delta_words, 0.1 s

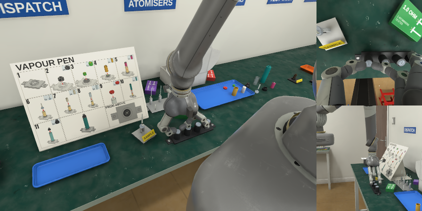R 103 509 507, 6 100 3, 90 -7 43, 11, tips 0 -19 158, 30 110 168, 0 15 160, -30 110 167. Camera 1354, 3 61 79, 100 -6 0

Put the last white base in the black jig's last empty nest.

R right 0 tipaway 0 open 1t500499500i500501500m500501500r500500500
